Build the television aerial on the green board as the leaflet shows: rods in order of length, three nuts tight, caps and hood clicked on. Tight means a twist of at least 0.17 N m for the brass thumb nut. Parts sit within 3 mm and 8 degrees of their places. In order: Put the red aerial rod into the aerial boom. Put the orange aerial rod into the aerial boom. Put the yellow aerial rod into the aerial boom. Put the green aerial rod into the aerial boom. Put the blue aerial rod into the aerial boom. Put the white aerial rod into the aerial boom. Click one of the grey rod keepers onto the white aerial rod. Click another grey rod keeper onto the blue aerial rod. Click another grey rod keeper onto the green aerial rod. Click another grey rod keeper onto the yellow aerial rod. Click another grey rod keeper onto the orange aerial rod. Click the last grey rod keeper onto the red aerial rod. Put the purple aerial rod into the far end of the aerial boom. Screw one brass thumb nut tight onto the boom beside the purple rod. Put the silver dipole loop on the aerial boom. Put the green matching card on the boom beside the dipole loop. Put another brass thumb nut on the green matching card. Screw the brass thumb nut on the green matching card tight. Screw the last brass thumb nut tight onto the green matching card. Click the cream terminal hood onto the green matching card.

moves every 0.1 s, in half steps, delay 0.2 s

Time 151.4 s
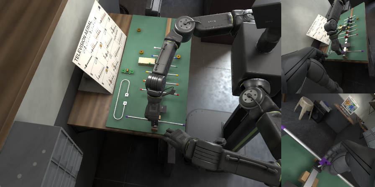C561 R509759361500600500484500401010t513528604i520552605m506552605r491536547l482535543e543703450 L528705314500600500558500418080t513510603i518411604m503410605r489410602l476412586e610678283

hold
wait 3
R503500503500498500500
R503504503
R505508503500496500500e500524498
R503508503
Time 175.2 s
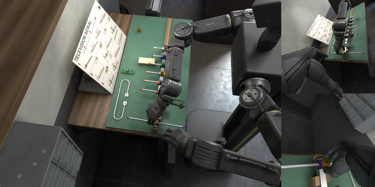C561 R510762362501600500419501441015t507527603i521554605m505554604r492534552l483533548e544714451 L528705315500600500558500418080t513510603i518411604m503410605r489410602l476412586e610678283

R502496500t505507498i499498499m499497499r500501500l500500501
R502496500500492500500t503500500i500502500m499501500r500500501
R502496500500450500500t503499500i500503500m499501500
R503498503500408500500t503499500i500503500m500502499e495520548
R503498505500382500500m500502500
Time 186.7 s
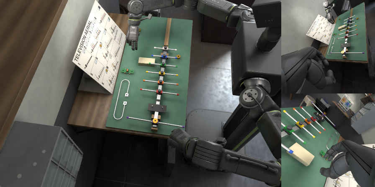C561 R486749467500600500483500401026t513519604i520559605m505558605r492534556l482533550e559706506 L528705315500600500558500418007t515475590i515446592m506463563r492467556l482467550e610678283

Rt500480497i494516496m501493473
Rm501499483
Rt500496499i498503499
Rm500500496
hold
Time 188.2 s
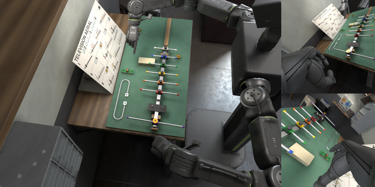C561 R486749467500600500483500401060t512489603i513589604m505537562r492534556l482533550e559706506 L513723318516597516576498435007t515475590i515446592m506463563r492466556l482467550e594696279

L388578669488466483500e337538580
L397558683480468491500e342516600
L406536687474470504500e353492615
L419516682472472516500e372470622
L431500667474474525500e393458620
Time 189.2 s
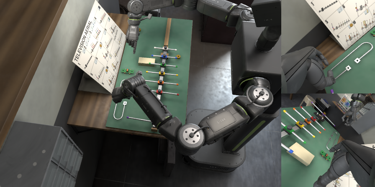C561 R486749467500600500483500401060t512489603i513589604m505537562r492534556l482533550e559706507 L471745386513599505597488480007t515475590i515446592m506463563r492466556l482467550e536700319

L495490521
hold
hold
L502498499
hold
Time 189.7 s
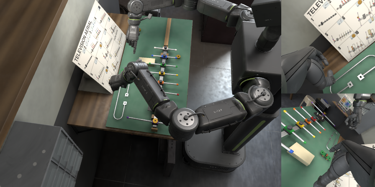C561 R486749467500600500483500401060t512489603i513589604m505537562r492534556l482533550e559706507 L467742396500600500599499484007t515475590i515446592m506463563r492466556l482467550e532695328

hold
hold
hold
L503498497
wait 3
Rt500502501i500498501 L487504513
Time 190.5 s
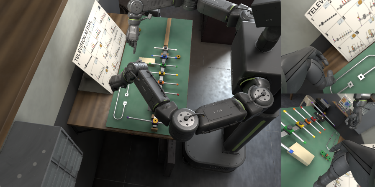C561 R486749467500600500483500401060t512489603i513589604m505537562r492534556l482533550e559706507 L467742396500600500599500484007t515475590i515446592m506463563r492466556l482467550e532695328

Rt500507501i500493501 L472512524
Rt500510499i500489496 L471540526
Rt500512494i500488492 L479568518
Ri500488487 L490586508
Ri501490490 L497584503501502502500e494540515
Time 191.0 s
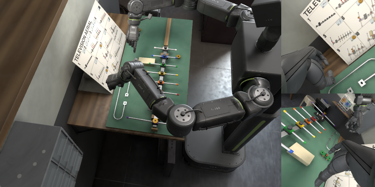C561 R486749467500600500483500401048t512496603i513578603m505537562r492534556l482533550e559706507 L462746400501600500599499484007t515475590i515446592m506463563r492466556l482467550e530697333

Ri501490494 L500576500
Rt499496490i501492498 L502566500
Rt499500488i500495500 L502554500
Rt500508491 L502542500
Rt501511494 L502524500
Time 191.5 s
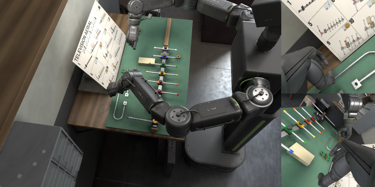C561 R486749467500600500483500401031t513506598i514562591m505537562r492534556l482533550e559706507 L461764400500600500599500483007t515475590i515446592m506463563r492466556l482467550e529706336

Rt501510497
Rt500505499i501493498m500500499r500500499l501500499
Rt500497500i500499500m500499500r500499500l501500500
Rt500501500m500500501 L502498499
Rt501506498i501495498m500500499r500500499l500500499
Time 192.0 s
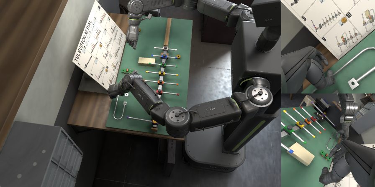C561 R486749467500600500483500401017t513517590i514558591m505537562r492534555l482533550e559706507 L461768401500600500599500483007t515475590i515446592m506463563r492466556l482467550e529709337

Rt500501500i500502500m500501500r500501500l500499500
Rt500501500
Rt500499501m500500501r500500501l500500501
hold
hold
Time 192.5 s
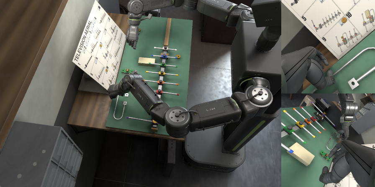C561 R486749467500600500483500401017t514519590i514560591m505537562r492534555l482532550e559706507 L461768401500600500599500483007t515475590i515446592m506463563r492466556l482467550e529709337

L503512497
L503528497
L501538496
L501538496500498500500
L502532499
L504524499
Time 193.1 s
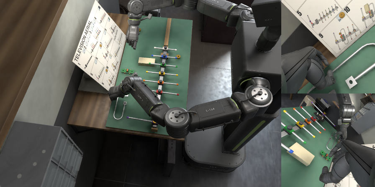C561 R486749467500600500483500401017t514519591i514561591m505537563r492534556l482533550e559706507 L461774400500600500599500484007t515475590i515446592m506463563r492466556l482467550e529711337

hold
L502504499
hold
hold
hold
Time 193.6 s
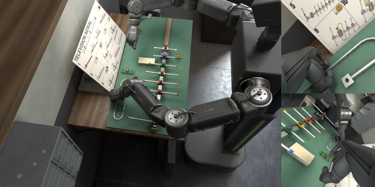C561 R486749467500600500483500401017t514519591i514561591m505537563r492534556l482533550e559706507 L461778400500600500599500484007t515475590i515446592m506463563r492466556l482467550e529714338

hold
L502500500
hold
hold
L502500499t500495500i501505500
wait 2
Lt500498500i500505500
hold
Lt500503500i500504500
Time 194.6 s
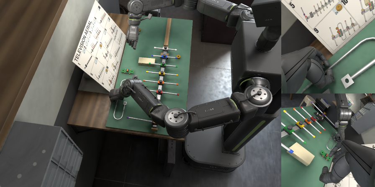C561 R486749467500600500483500401017t514519591i514561591m505537563r492534556l482533550e559706507 L461778400500600500599500484001t515470590i516450591m506463563r492466556l482467550e529714338

Lt500504500i501504500
Lt500499499i500502499
Lt501493498i501504498m500500498r500500498l500500498
L504500499t501492497i501504497m500500497
Lt500496499i500503499r500500497
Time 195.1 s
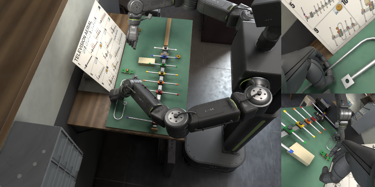C561 R486749467500600500483500401017t514519591i514561591m505537563r492534556l482533550e559706507 L461778400500600500599500484000t515472590i516455591m506463563r492466556l482467550e529714338

Lm500500498l501500498
R502500499 Lt500496499i500504498m500500498r500499498
L502502499t501494498i501505497m500500498
Lt501494497i501506496m500500498r500499499l500499499
L502500499t501493497i502507496r500499499
Lt501492497m500500498r500499498l500500499
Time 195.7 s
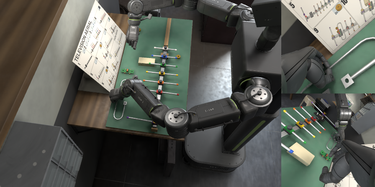C561 R486749467500600500483500401017t514519591i514561591m505537563r492534556l482533550e559706507 L461778400500600500599500484000t515469590i516455591m506463558r492466552l483467547e529714338

Lt501492496i501508495l500500499
R502498499 L502500500
Lt502491495i498509495l500500499
hold
Lt503490495i502510493m500499498r499500499l500499499
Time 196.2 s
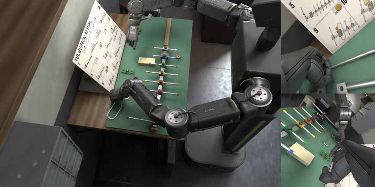C561 R486749467500600500483500401017t514519591i514561591m505537563r492534556l482533550e559706506 L461778400500600500599500484000t513468589i517456591m506463556r492465550l482466545e529714338

L502498499
L502494499t503488494i502511492r500499498l500499499
L500488498
L502480499t504488494i503512492m500500499l500500499
L502474499
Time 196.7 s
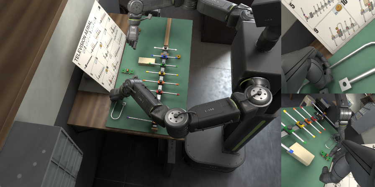C561 R486749467500600500483500401017t514519591i514561591m505537563r492534556l482533550e559706506 L461778400500600500599500484000t514468590i516456591m506462554r492464548l482465544e529714338

L502470499
L502462499500504500500
L505452497500512500500
L511444496500524500500
L521444497500534500500
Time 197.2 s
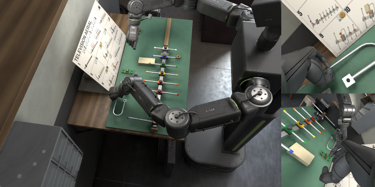C561 R486749467500600500483500401017t514519591i514561591m505537563r492534556l482533550e559706507 L461771400500600500599500483000t515468590i516456592m506462553r492464548l482465543e529712337

L532452495500542500500
L543462494500544500500e511478462
L549470491500546500500
L554478490500546500500
L556484491500544498500
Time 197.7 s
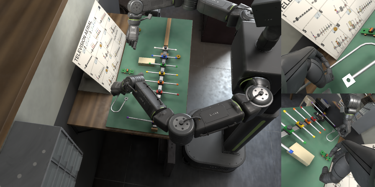C561 R486749467500600500483500401017t514519591i514561591m505537563r492534556l482533550e559706507 L467761399499600500590500456000t515468590i516456592m506462553r492464548l482465543e531706329

L558488491500544498500
L558490491500544498500
L558494491500546498500
L558496491499546498500
L560498492499546498500
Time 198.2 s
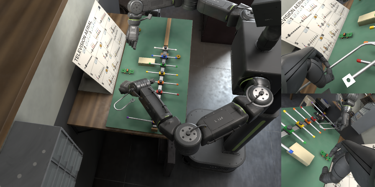C561 R486749467500600500483500401017t514519591i514561591m505537563r492534556l482533550e559706506 L479757397499600500569501427000t515468590i516456592m506462553r492464548l482465543e536704319

L560498492500546498500
L558500489500544498500
L558500489500544500500e513502480
L560502492500544498500
L560502492499546498500
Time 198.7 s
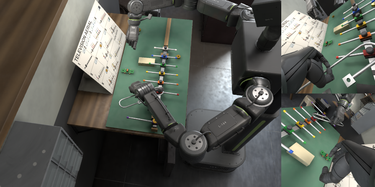C561 R486749467500600500483500401017t514519591i514561591m505537563r492534556l482533550e559706506 L492757395499600500539500408000t515468590i516456592m506462553r492464548l482465543e540706312

L558502491499546498500
L558504491499546498500
L558504491500544498500
L555508493500542500500
L551514492500534500500
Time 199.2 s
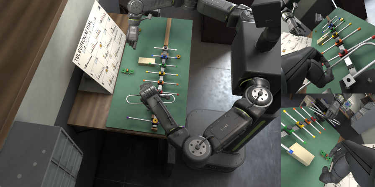C561 R486749467500600500483500401017t514519591i514561591m505537563r492534556l482533550e559706506 L505758393499600499504499400000t515468590i516456592m506462553r492464548l482465543e543707308

L538514495500524498500
L523508497
hold
hold
L502500500498500500500
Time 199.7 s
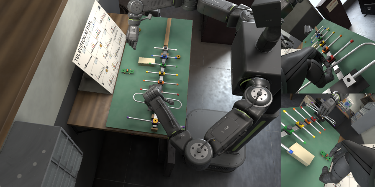C561 R486749467500600500483500401017t514519591i514561591m505537563r492534556l482533550e559706506 L513760392500600500484500401000t515468590i516456592m506462553r492464548l482465543e545709306

hold
hold
L502502500499502494500
L502506500499504487500t501488494i503512491r499500499l500500499
L502508500498504483500
L501508502498504483500
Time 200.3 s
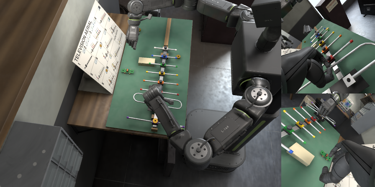C561 R486749467500600500483500401017t514519591i514561591m505537563r492534556l482533550e559706506 L513760392501600499484499401000t515468590i516456592m506462553r492464548l482465543e544710307

L501508502498506483500e485500521
L501506502500506484500e484502523
hold
hold
hold
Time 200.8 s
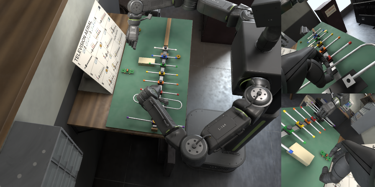C561 R486749467500600500483500401017t514519591i514561591m505537563r492534556l482533550e559706506 L514762393515599498480501402000t515468590i516456592m506462553r491464547l481465542e541711311

L504500499498496500500
L504502499497494497500
L502504499497494497500
L502506500
L502504499
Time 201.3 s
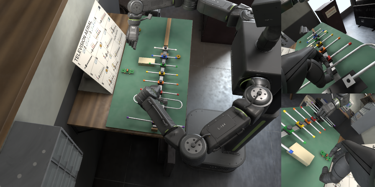C561 R486749467500600500483500401017t514519591i514561591m505537563r492534556l482533550e559706506 L514763393517598497481501402000t515468590i516456592m506462553r491464547l481465542e541711311

L502502499
L502502499
L504502501
hold
L502500500
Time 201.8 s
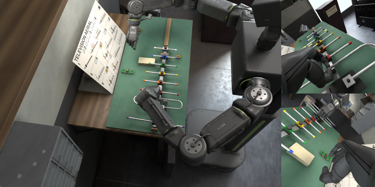C561 R486749467500600500483500401017t514519591i514561591m505537563r492534556l482533550e559706506 L514764392518598497482500402000t515468590i516456592m506462553r491464547l481465542e541711311

L500502500
hold
L502502500
L502502499
L504504499
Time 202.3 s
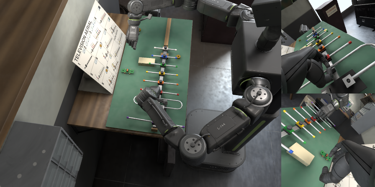C561 R486749467500600500483500401017t514519591i514561591m505537563r492534556l482533550e559706506 L514765393518598497482500402000t515468590i516456592m506462553r491464547l481465542e541712311

L502504499
L502504500
hold
hold
hold
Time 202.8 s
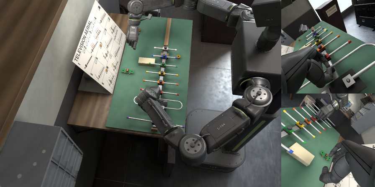C561 R486749467500600500483500401017t514519591i514561591m505537563r492534556l482533550e559706506 L514766393518598497482500402000t515468590i516456592m506462553r491464547l481465542e541712311

L502504499
L502512499
L502514500
L502510500t501491496i502510493
Lt500497499i501504498
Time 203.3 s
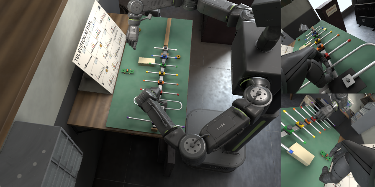C561 R486749467500600500483500401017t514519591i514561591m505537563r492534556l482533550e559706506 L514767393518598497482500402000t515468590i516456592m506462553r491464547l481465542e541713311

Lt500501500i500499500
Lt500501500
Lt500502500i499498500
Lt500503500i499497500
Lt500504500i499496500
Lt500502500
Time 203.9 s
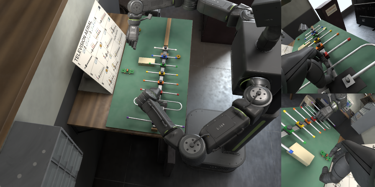C561 R486749467500600500483500401017t514519591i514561591m505537563r492534556l482533550e559706506 L514768393518598497482500402000t515470591i516454592m506462553r491464547l481465542e541713312

Lt500499500i500497500
Lt500499500
Li500498500
hold
L504500501500500500500
Li499498500
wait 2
R490496475501500502500e486488480 L502496500i499498501
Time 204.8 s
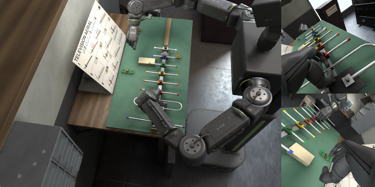C561 R486749467500600500483500401017t514519591i514561591m505537563r492534556l482533550e559706506 L514768392518598497482501402002t515472591i515451591m506462553r491464547l481465542e541713311

R475492449501500506500e470486462 L502492500
R459494422502500511500e462488444 L502484499
R452504408501500513500e457500430 L501476496
R455528411503500513500e459516429 L501460496i500499500m500501504r500501504l501501503
R462554425503500513500e466530434 L501442496i500500499m500500505r500501503
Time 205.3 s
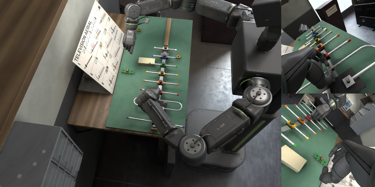C561 R480748457496600500484500401017t514519591i514561591m505537563r492534556l482533550e555704501 L514767392518598497482500402003t515472591i515449592m506462553r491464547l481465542e541713311

R477570449501500513500e480542456 L500420492500498500500m500500505r500502506l501502505
R489572471502500511500 L500406482500496502500m500500505r500500503l500501502
R497564487502500509500 L499408452499490504500i500500501r500500503
R501550494501500506500 L498422423499482506500m499501503l500500501
R502530499 L496448396499478506500m499500502r500500502e561478432
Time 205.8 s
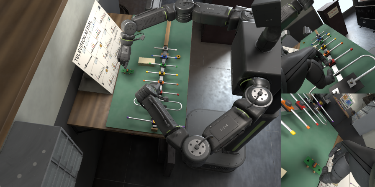C561 R473761444489599502484500401017t514519591i514561591m505537563r492534556l482533550e549710489 L513751389517599497484500401003t515472591i515449591m506463560r491466552l482467547e542707309

L495468384499476506500e574484433
L494478379498476508500l501500501e577488436
L494480379498476508500r500500501l501500501
L494482379498476508500l500500501
L494482379498476508500r500501501l500500501
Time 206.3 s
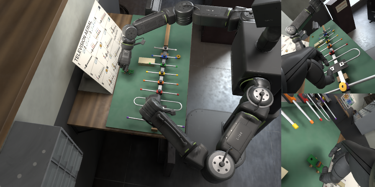C561 R473767443487599502484500401017t514519591i514561591m505537563r492534556l482533550e549714488 L512741365512599499502499400003t515472591i515449592m505463562r491465554l482467548e557702294

L492482379498476508500l500500501
L492482379498476508500
L493482383498476508500
L493482389496478507500
L495484400497480505500
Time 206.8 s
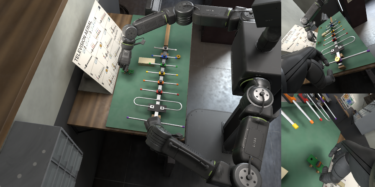C561 R473766443487599502484500401017t514519591i514561591m505537563r492534556l482533550e549714488 L510736337505600501521500402003t515472591i515449592m505463562r491466556l482467550e575702284

L496486413497482505500
L496490429499486504500
L497490446499488504500
L499494469
L501496486
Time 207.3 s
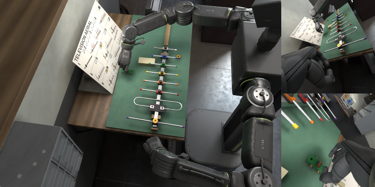C561 R473766443487599502484500401017t514519591i514561591m505537563r492534556l482533550e549714488 L508734317501600501535500406003t515472591i515449592m505463562r491466556l482467550e585701281

hold
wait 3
L503498503
R505498503 L503498505
hold
hold
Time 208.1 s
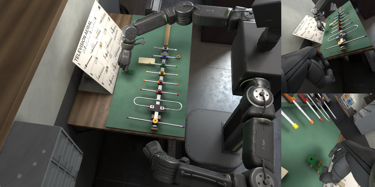C561 R473766443487599502484500401017t514519591i514561591m505537563r492534556l482533550e549714488 L508733313500600500537500407003t515472591i515449592m505463562r491466556l482467550e586701280

hold
hold
R501512502
R501526502
R502536500
R502536500
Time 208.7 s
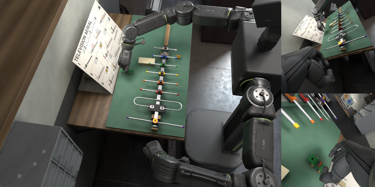C561 R473768444487599502484500401017t514519591i514561591m505537563r492534556l482533550e550714489 L508733314500600500537500407003t515472591i515449592m505463562r491466556l482467550e586701280

R502532500
R502522500
R504512501
hold
R503500503
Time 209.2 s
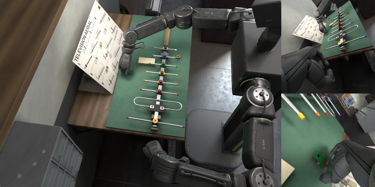C561 R472775443487599502484500401017t514519591i514561591m505537563r492534556l482533550e549718486 L508733314500600500537500407003t515472591i515449592m505463562r491466556l482467550e586701280

Rt500503500i500498500
Rt500505500i500495500
hold
Rt501503500i501495500
Ri501495500
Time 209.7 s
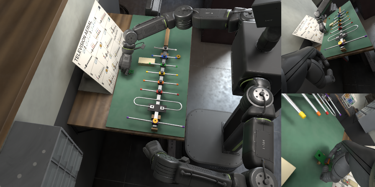C561 R472775443487599502484500401012t514522591i514558591m505537563r492534556l482533550e549719486 L508733314500600500537500407003t515472591i515449592m505463562r491466556l482467550e586701280

hold
Rt500502500i500495501
Rt500503500i500495500
Rt500502500i499500500
Rt500501499i501497498m500500499r500500499
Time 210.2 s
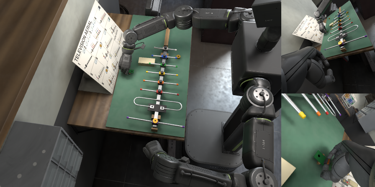C561 R472775443487599502484500401007t515525591i515552592m505537563r492534556l482533550e549719486 L508733314500600500537500407003t515472591i515449592m505463562r491466556l482467550e586701280

Rt500504497i501494496m500500497r500500497l500500498
Rt501506497i502492496l501500498
R504494499m500500497
R507468496t501507498i501494498m500500497r500500498l501500498
R514440485r500500498 L503498503
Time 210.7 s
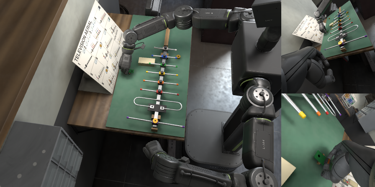C561 R472776443487599502484500401004t515526590i516549591m505537560r492534553l482533548e549719486 L508733314500600500537500407003t515472591i515449592m505463562r491466556l482467550e586701280

R531430456t500507497i500493497m500500497r500500498l500500498e501458523
R551438426t500508497i501492497r500500498l500500498
R564458404
R571474393i502492496m500500498r500500498l500500498
R574486390
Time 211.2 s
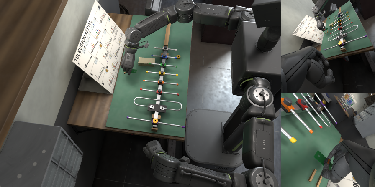C561 R478764434486599503484501401004t514527590i515549592m505537556r492534551l482533546e550712491 L508733314500600500537500407003t515472591i515449592m505463562r491466556l482467550e586701280

R574494388e486478474
R574498388m500501498r500501498l500501499e485476468
R574498388e482478457
R573498392e481482450
R570500397e482480446
